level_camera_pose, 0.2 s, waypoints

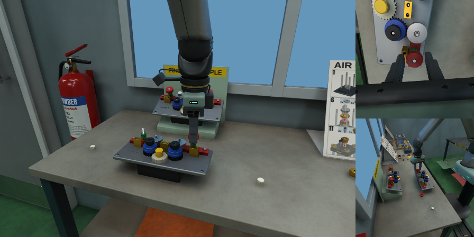R 39 242 461, 0 100 0, 11 0 99, 36. Base. Camera 345, 0 39 92, 100 1 0
R510560365500600500511500599036 B500500500

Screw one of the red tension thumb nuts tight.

R510560365499600500432500573036
